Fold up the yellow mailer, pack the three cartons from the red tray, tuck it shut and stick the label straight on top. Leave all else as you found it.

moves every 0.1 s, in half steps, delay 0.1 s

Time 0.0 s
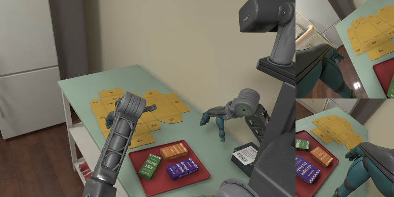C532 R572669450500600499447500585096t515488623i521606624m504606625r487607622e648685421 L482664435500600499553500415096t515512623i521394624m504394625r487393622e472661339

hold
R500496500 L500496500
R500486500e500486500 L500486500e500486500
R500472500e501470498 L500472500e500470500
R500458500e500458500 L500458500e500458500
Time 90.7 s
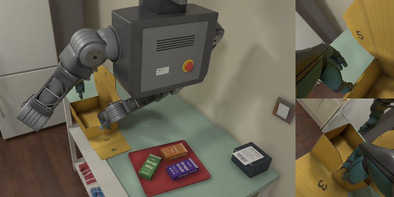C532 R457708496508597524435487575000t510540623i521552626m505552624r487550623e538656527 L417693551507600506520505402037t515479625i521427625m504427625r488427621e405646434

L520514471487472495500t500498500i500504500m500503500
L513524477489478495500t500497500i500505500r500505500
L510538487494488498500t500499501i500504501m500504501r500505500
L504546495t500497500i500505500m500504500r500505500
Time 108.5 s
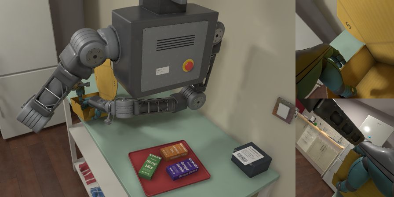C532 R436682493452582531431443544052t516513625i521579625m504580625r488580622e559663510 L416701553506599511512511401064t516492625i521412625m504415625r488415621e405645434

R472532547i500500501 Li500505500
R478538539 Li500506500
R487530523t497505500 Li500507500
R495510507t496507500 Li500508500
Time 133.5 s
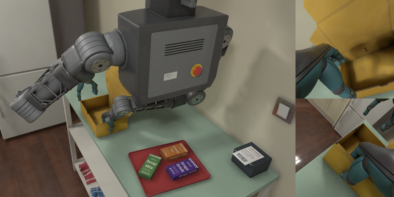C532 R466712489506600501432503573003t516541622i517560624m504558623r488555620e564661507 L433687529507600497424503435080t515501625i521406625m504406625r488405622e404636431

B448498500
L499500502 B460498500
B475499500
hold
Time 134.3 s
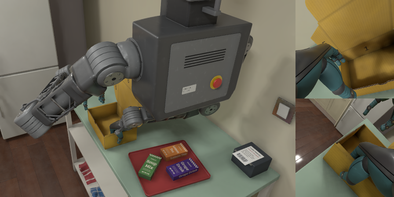C532 R473712477506600501432503573003t516541622i517560624m505557623r488554620e573661492 L440687516507600497424503435080t515501625i521406625m504406625r488405622e413636416

hold
R499506502494500498500
R499512502490500494500
R499516502488500493500
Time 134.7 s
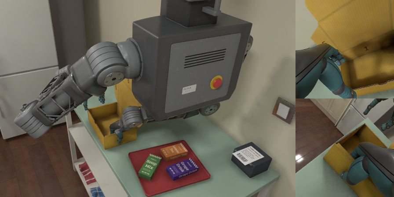C532 R473712477507600498432506573003t516541622i517560624m505557623r488554620e573661492 L441687516507600497424503435080t515501625i521406625m504406625r488405622e413636416

R499520502488500493500t500525487i502484493m500493497r500499500
R501516503491500494500t500509496i501495498m500498499
R501510503t500499500i500502501m500501501r500502500
R501504503t500498500i499504501m500504501r500504500
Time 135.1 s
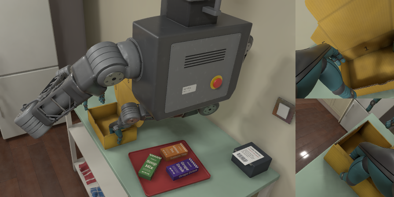C532 R473712477510599493432512572005t516539623i518560624m504557623r488553619e572661492 L440688516507600497424503435080t515501625i521406625m504406625r488405622e413636416

R503500503t500497500i499506501m500506501r500506500
R501498503t500479501i500520501m500518501r500517502
R501496503t499466500i501528500m500522501r500523502
R500482500502500501500t499474501i502519500m500516501r500520502
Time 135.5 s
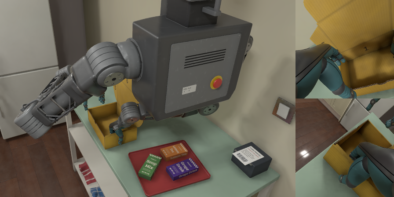C532 R473712477511599493432513572039t516522624i518578625m504573624r488569621e572661493 L440687516507600497424503435080t515501625i521406625m504406625r488405622e413636416

R500466500504500502500t499488500i503506500m500511501r500514501
R499456497505500504500r499508500
R499452497507500505500
R501452498507500503500e494498509
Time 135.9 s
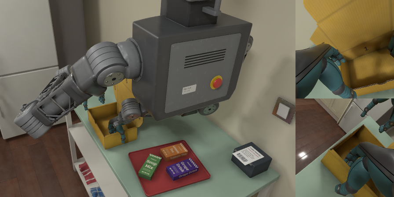C532 R473704477508600496432509573060t515509624i520584625m504584625r487584622e572661493 L440687516507600497424503435080t515501625i521406625m504406625r488405622e413636416

R501454498507500503500r500501500e492496510
R498456504509502506500
R496458509510506508500
R492468520511510511500
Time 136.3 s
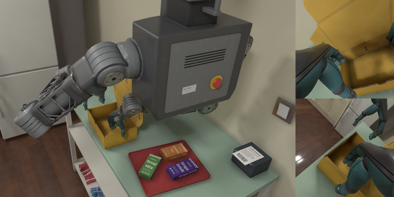C532 R473694479503600503434500575060t515509624i520584625m504584625r487585622e571660494 L440687516507600497424503435080t515501625i521406625m504406625r488405622e413636416

R489482528511514515500
R486490533512516518500
R489496532510516517500
R492506520507510509500
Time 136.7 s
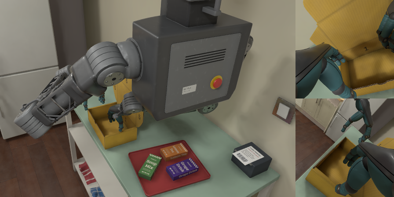C532 R470692485493599510443487581060t515509624i520584625m504584625r487585622e572660495 L440687516507600497424503435080t515501625i521406625m504406625r488405622e413636416

R497516507503504503500
R500520500
R502520501
R502520501
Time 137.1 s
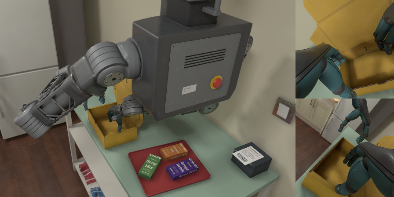C532 R469695486492599511444486582060t514509624i520584625m504584625r487585622e572660494 L440687516507600497424503435080t515501625i521406625m504406625r488405622e413636416

R502522501
R504528500e503500503
R506536500t503500501
Rt504499502
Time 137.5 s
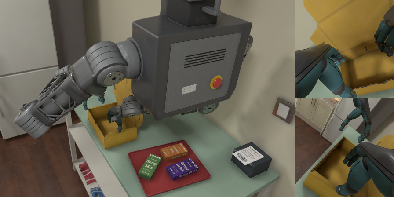C532 R468696485492599509444488582060t510510623i520584625m504584625r487585622e572660494 L440687516507600497424503435080t515501625i521406625m504406625r488405622e413636416

Rt506499502
Rt508499502
Rt509499502
R510532502t509496502i501503500m500503500r500503500
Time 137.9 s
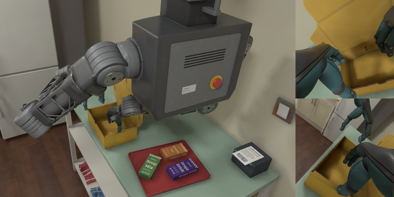C532 R469695485493599509443489582059t511510624i521584625m504584625r487585622e571660494 L440688516507600497424503435080t515501625i521406625m504406625r488405622e413636416

R506512500t510495502
R502488494t510495501r500502500
R506454479505496509500t508497500
R515434463504490512500t502498500e515500506
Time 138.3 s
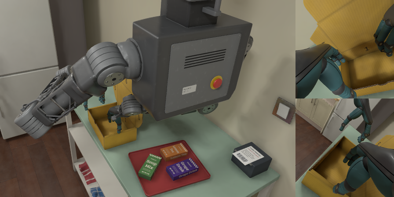C532 R469692484492599510443487581066t521506625i521587625m504587625r487587622e572660494 L440687516507600497424503435080t515501625i521406625m504406625r488405622e413636416

R526442457501488513500t496501499e522500509
R524460462500490511500t494501499
R512478475500494506500
R504492491
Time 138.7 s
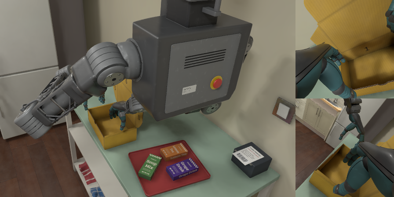C532 R473682476484598509439483577066t516506624i521587625m504587625r487587622e575661495 L440687516507600497424503435080t515501625i521406625m504406625r488405622e413636416

hold
hold
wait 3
R497502501
hold
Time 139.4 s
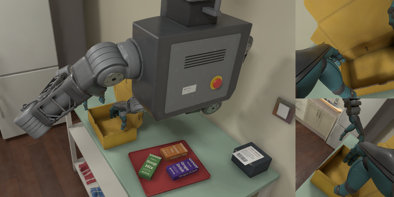C532 R473683476484598509439483577066t516506624i521587625m504587625r487587622e575661495 L440687516507600497424503435080t515501625i521406625m504406625r488405622e413636416

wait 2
R499498502
R496494509
R491484522501500503500e495492524
R485472537504498506500e489484543
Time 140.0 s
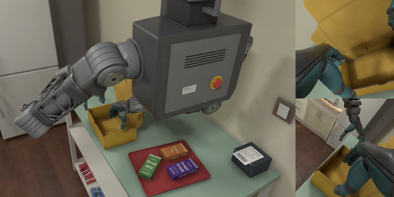C532 R472681478483598510439482577066t516506624i521587625m504587625r487587622e575660497 L440687516507600497424503435080t515501625i521406625m504406625r488405622e413636416

R481458553506498507500e483478558
R476444564508498507500e477470566
R473430571509498510500e474462576
R473418573509498510500e471452581
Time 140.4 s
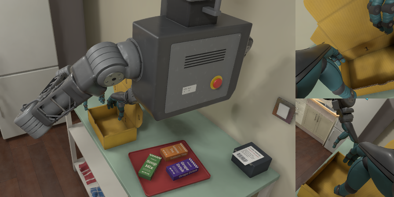C532 R467670491477596515439474575066t516506624i521587625m504587625r487587622e570654510 L440687516507600497424503435080t515501625i521406625m504406625r488405622e413636416

R474408569511496511500e471444583
R476400566511496511500e473436582
R482398562511496511500e477432579
R485400552511494509500e480428572
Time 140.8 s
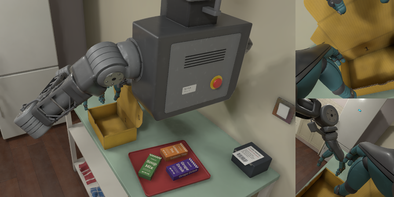C532 R463653504471593520439466571066t516506624i521587625m504587625r487587622e565641527 L440687516507600497424503435080t515501625i521406625m504406625r488405622e413636416

R490404541511494509500e483430562
R494412532512496507500e486434550
R497426523510496506500e490442541
R498442514507496505500e494454532
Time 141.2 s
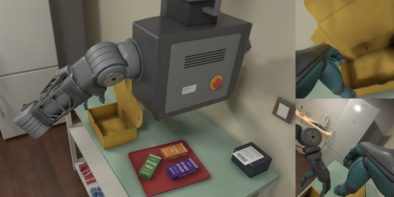C532 R461634512465590527439456566066t516506624i521587625m504587625r487587622e562628538 L440687516507600497424503435080t515501625i521406625m504406625r488405622e413636416

R500462511506498502500e496470520
R500480506e498484510
hold
R500500500
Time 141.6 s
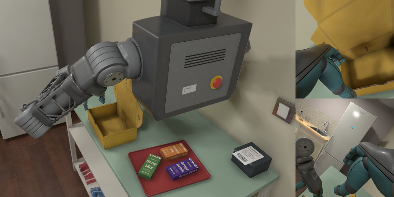C532 R460627514463588529439453564066t516506624i521587625m504587625r487587622e561623541 L440687516507600497424503435080t515501625i521406625m504406625r488405622e413636416

hold
hold
R500498500 L500496500
R500486500e504486502 L500486500e500486500
R500468500e504468502 L500468500e500468500
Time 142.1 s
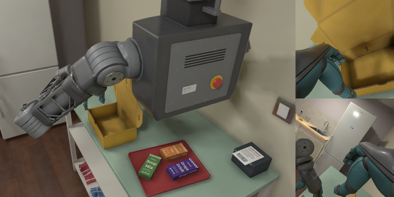C532 R460626514463588529439453564066t516506624i521587625m504587625r487587622e561622541 L441686516507600497424503435080t515501625i521406625m504406625r488405622e413635416

R500454500e502454501 L499454502e500454500
R500454500e502454501 L500452500e500454500
R500458500e502456501 L500458500e500456500
R500470500e504468502 L500472500e500468500
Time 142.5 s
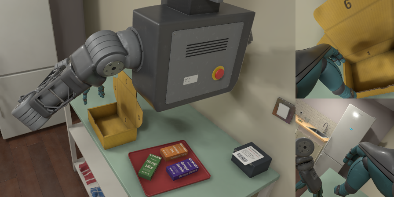C532 R460616514463588529439453564066t516506624i521587625m504587625r487587622e561613541 L440677516507600497424503435080t515501625i521406625m504406625r488405622e413625416

hold
hold
L501500498
hold
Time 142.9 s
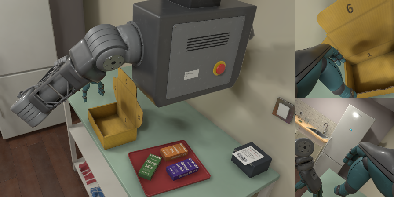C532 R460615514463588529439453564066t516506624i521587625m504587625r487587622e561611541 L441675516507600497424503435080t515501625i521406625m504406625r488405622e413624416

hold
L515506480500504500500
L530514458501510498500
L549524433501516498500
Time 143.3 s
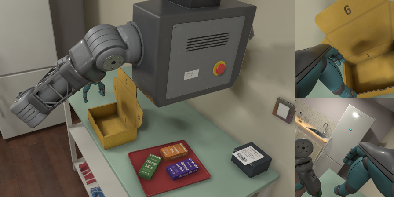C532 R460615514463588529439453564066t516506624i521587625m504587625r487587622e561611541 L443677512507600497422504437080t515501625i521406625m504406625r488405622e413624413

L559526418502518496500
L567530409502520496500
L568530407502522496500
L567528409502520496500
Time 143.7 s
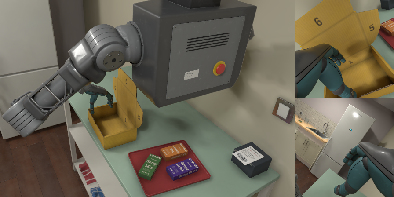C532 R460615514463588529439453564066t516506624i521587625m504587625r487587622e561611541 L456682494509600497414506449080t515501625i521406625m504406625r488405622e413622400

L567526409502516494500
L568526407500512494500
L570522407500508494500
L572518408501502492500
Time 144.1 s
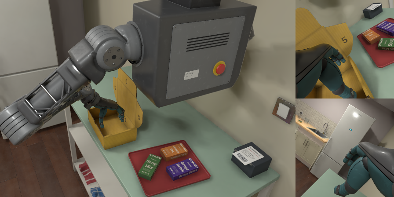C532 R460615514463588529439453564066t516506624i521587625m504587625r487587622e561611541 L471687475512599497410510457080t515501625i521406625m504406625r488405622e414619388

L574516409500498489500
L574514409501494487500
L573512411501492487500
L572510408500490489500
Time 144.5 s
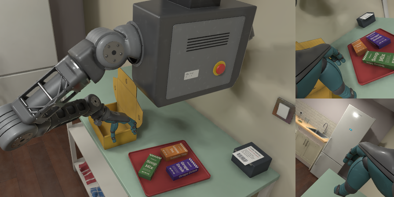C532 R460615514463588529439453564066t516506624i521587625m504587625r487587622e561611541 L486690456521598499413518454080t515501625i521406625m504406625r488405622e415612377

L569510414500490489500
L560508427500492489500
L544506444501494492500
L523502470
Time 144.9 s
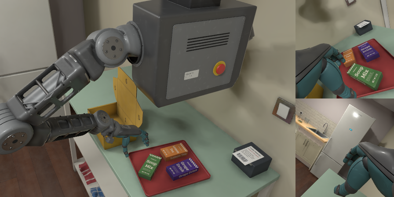C532 R460615514463588529439453564066t516506624i521587625m504587625r487587622e561611541 L500691440528596501418524449080t515501625i521406625m504406625r488405622e417608369

hold
L500500500
hold
L502502501500504500500i500502500m500501500r500503500
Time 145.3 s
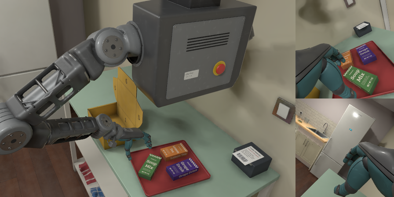C532 R460615514463588529439453564066t516506624i521587625m504587625r487587622e561611541 L500691440528596501418524449080t515501625i521406625m504406625r488405622e417607369

L507506503498516504500t500491501i500507501m500503501
L514512503499530508500t500497500i500502501m500502501
L517514505500536511500t501488500i500507500m500504500
L517514505500538511500t500503500i500499500m501500500
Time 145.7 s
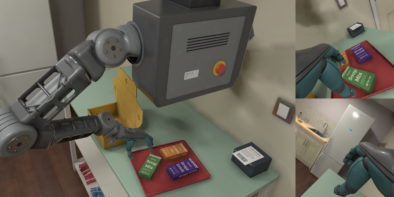C532 R460615514463588529439453564066t516506624i521587625m504587625r487587622e561611541 L502694440522598496408519467067t515493625i521412626m504410625r488408622e419614372

L517512505498540510500t500503500
L517514505498540510500i500496500m500499500
L518514503498538510500t500502499
L520514504498538510500
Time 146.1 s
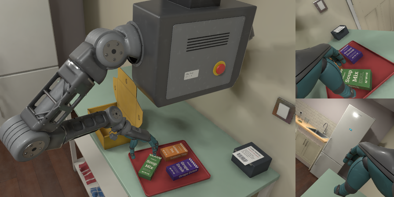C532 R460615514463588529439453564066t516506624i521587625m504587625r487587622e561611541 L505696441514599490401513491074t515497625i521409626m504409625r488408622e423624379

L520514504498538510500
L520514504500540511500
L518514503500540511500
L518514503498538510500
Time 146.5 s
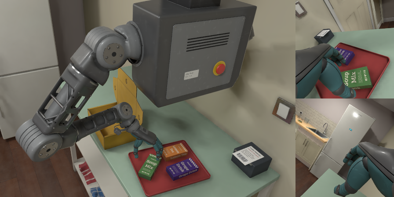C532 R460615514463588529439453564066t516506624i521587625m504587625r487587622e561611541 L509700441502599488403505522074t515498624i521409626m504409625r488408622e428633389

L518514503498538510500
L516512502499536508500
L512506503500522506500
hold
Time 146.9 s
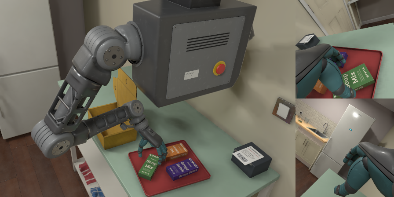C532 R460615514463588529439453564066t516506624i521587625m504587625r487587622e561611541 L512702442494599487409500541074t515498624i521409626m504409625r488408622e433639399

hold
hold
L500500500
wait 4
L500516500
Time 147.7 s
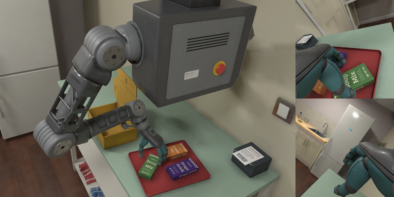C532 R460615514463588529439453564066t516506624i521587625m504587625r487587622e561611541 L512702442494599487409500541074t515498624i521409626m504409625r488408622e433639399

L503534499
L503542497
L503540499
L500536500
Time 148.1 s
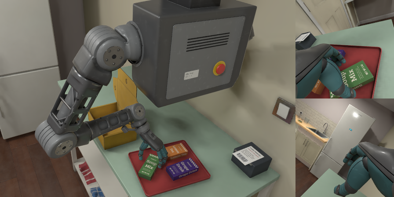C532 R460615514463588529439453564066t516506624i521587625m504587625r487587622e561611541 L512709441494599487409500541074t515498624i521409626m504409625r488408622e435640399

L500532500
L500520500
L500508500
hold
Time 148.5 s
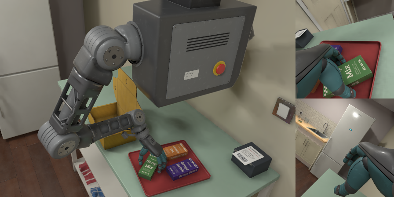C532 R460615514463588529439453564066t516506624i521587625m504587625r487587622e561611541 L512714441494599487409500541074t515498624i521409626m504409625r488408622e436641400

Lt500494500i500504500m500505500r500505500
L500500500
Lt500494500m500505500r500505500
Lt500495500i500504500m500505500r500505500
Lt500495500m500505500r500505500
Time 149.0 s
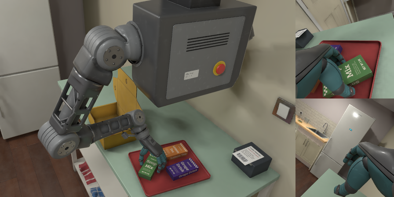C532 R460615514463588529439453564066t516506624i521587625m504587625r487587622e561611541 L512714441494599487409500541064t515492624i521412626m504414625r488413622e436641400

Lt500495500i500504500m500505500r500505500
Lt500496500i500504500m500505500r500505500
Lt500501500i500504500m500505500r500505500
Lt500501500i500504500m500500499r500505500
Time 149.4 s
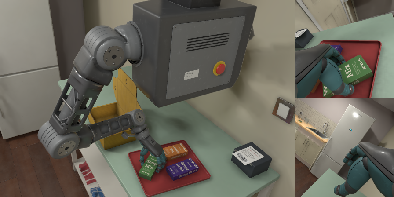C532 R460615514463588529439453564066t516506624i521587625m504587625r487587622e561611541 L512714441494599487409500541055t515488624i520417626m504419625r488419622e436641400

Li501504500m500499500r500499500
Li501505500r500498500
Li500505500
Lt500495500i500502500m500501500r500501500
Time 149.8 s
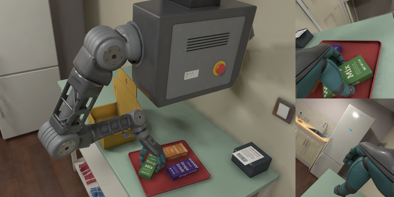C532 R460615514463588529439453564066t516506624i521587625m504587625r487587622e561611541 L512714441494599487409500541056t515490624i521421626m504418625r488419622e436641400

Lt500492500m500502500r500501500
hold
Li500504500m500502500r500501500
Li499505499
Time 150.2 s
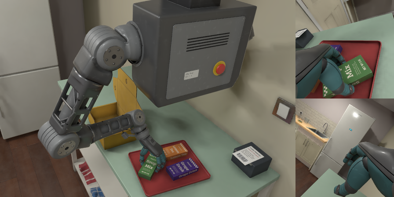C532 R460615514463588529439453564066t516506624i521587625m504587625r487587622e561611541 L512714441494599487409500541053t515488624i521420626m504420626r488420622e436641400

hold
hold
hold
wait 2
L500476500
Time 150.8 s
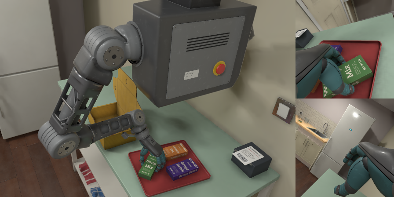C532 R460615514463588529439453564066t516506624i521587625m504587625r487587622e561611541 L512714441494599487409500541053t515488624i521421625m504420626r488420622e436641400

L500452500
L495436502500496500500e486490486
L489436506500488500500
L480450511500476500500
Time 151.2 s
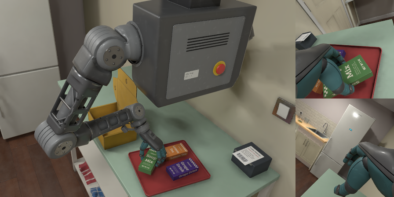C532 R460615514463588529439453564066t516506624i521587625m504587625r487587622e561611541 L511701442495599487407500536053t515488625i520421625m504420626r488420622e433639397

L470468516500466500500
L465480516498460499500
L467486517500460500500
L468488520500460500500
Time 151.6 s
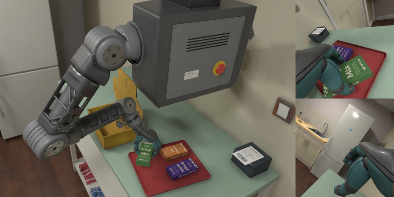C532 R460615514463588529439453564066t516506624i521587625m504587625r487587622e561611541 L504697446498599486400500509053t515488625i520421625m504420626r488420622e428633391

L466488519501460498500
L465488518501460498500
L466488519500462500500
L468488520500462500500
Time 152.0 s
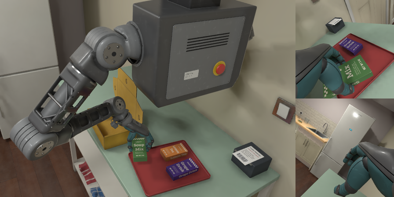C532 R460615514463588529439453564066t516506624i521587625m504587625r487587622e561611541 L498695449502599486401500484053t515488625i520421625m504420626r488420622e424627384

L470488520500460500500
L470490520500460500500
L471490523500460500500
L471492525502460501500
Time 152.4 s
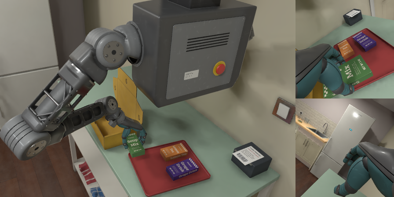C532 R460615514463588529439453564066t516506624i521587625m504587625r487587622e561611541 L491693455507599487412500453053t515488625i520421625m504420626r488420622e421622379

L472492527502460501500
L474494528500462500500
L475494531500462500500e515498480
L476496531500460500500
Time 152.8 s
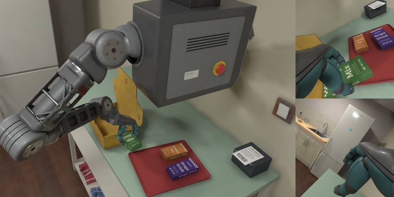C532 R460615514463588529439453564066t516506624i521587625m504587625r487587622e561611541 L487691460509599489426500433053t515488625i520421625m504420626r488420622e422620375

L478496532500460500500
L478498534500460500500
L479498537502460501500
L480500539502460501500
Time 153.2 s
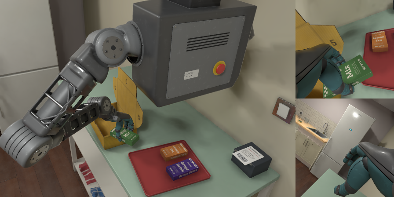C532 R460615514463588529439453564066t516506624i521587625m504587625r487587622e561611541 L482691468513599493451500413053t515488625i520421625m504420626r488420622e428622371

L482500540500460500500
L482500540500462500500
L482500540500462500500
L481502537499460502500
